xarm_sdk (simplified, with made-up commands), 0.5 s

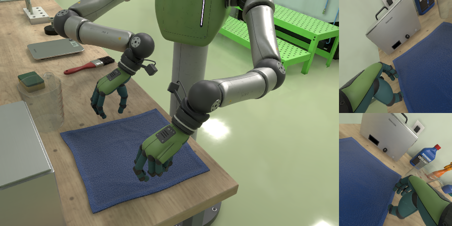R 541 -81 955, 2 -2 -100, 77 -64 2, 40, tips 15 20 124, 21 74 125, 4 74 125, -12 75 122, -27 77 109. L 721 139 960, 2 -2 -100, -77 64 -3, 40, tips 15 -19 124, 24 -74 125, 6 -74 125, -10 -40 66, -22 -39 60. Camera 1219 337 1511, -77 -26 -58, -36 93 5
right.set_servo_cartesian([541.1, -81.4, 955.3, 178.7, 0.1, 50.0])
right.set_gripper_position(350)
right.move_thumb(14.9, 19.9, 124.0)
right.move_index(21.0, 74.4, 124.9)
right.move_middle(4.1, 74.3, 125.3)
right.move_ring(-12.4, 75.2, 121.8)
right.move_little(-27.3, 77.3, 109.2)
left.set_servo_cartesian([721.3, 138.6, 959.9, -178.3, 0.2, -129.7])
left.set_gripper_position(355)
left.move_thumb(15.1, -19.1, 124.1)
left.move_index(23.5, -74.1, 125.2)
left.move_middle(6.2, -74.3, 124.9)
left.move_ring(-9.7, -40.1, 66.4)
left.move_little(-21.5, -39.2, 59.9)

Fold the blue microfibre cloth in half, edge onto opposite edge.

right.set_servo_cartesian([542.0, -81.2, 949.0, 178.6, 0.0, 49.9])
right.set_gripper_position(356)
right.move_thumb(14.9, 19.3, 124.1)
right.move_index(20.9, 74.7, 124.9)
right.move_middle(4.1, 74.4, 124.9)
right.move_ring(-12.5, 75.6, 121.7)
right.move_little(-27.3, 76.8, 109.2)
left.set_servo_cartesian([720.7, 137.5, 951.9, -178.2, 0.3, -129.5])
left.set_gripper_position(358)
left.move_thumb(15.2, -18.9, 124.1)
left.move_index(23.5, -74.4, 125.3)
left.move_middle(6.3, -74.5, 125.0)
left.move_ring(-9.6, -40.1, 66.5)
left.move_little(-21.0, -39.2, 60.4)
